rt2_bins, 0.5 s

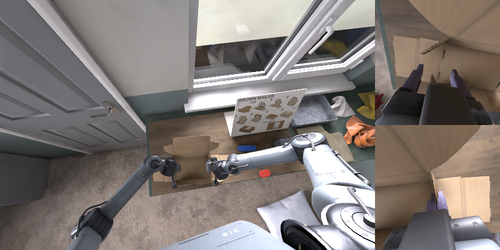R 272 -186 45, 31 -2 -95, -15 -99 -2, 6. L 300 51 69, 5 -1 -100, -21 -98 0, 69. Base. Head -17 69. Camera 214 -16 964, 35 -10 -93, -29 -96 0

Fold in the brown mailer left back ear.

0 124 129 121 121 93 128 255 124 128 118 112 60 131 67 128 128 128 128 128
